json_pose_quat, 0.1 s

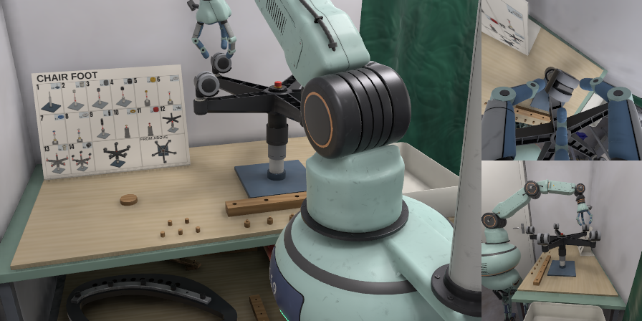R 46 -697 351, -16 -19 -97, -99 2 16, 61, tips 0 -38 147, 35 20 146, -32 19 146. Base. Camera 294 576 581, -21 -89 -40, -97 24 -2
{"arm": {"position": [0.046, -0.697, 0.351], "rotation": [0.124, 0.701, -0.702, 0.012], "gripper": 0.061, "thumb": [0.000, -0.038, 0.147], "index": [0.035, 0.020, 0.146], "middle": [-0.032, 0.019, 0.146]}, "base": [0.000, 0.000, 0.000]}

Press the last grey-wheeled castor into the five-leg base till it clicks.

{"arm": {"position": [0.047, -0.668, 0.369], "rotation": [0.116, 0.702, -0.703, 0.011], "gripper": 0.070, "thumb": [0.000, -0.043, 0.147], "index": [0.038, 0.022, 0.146], "middle": [-0.037, 0.022, 0.146]}}
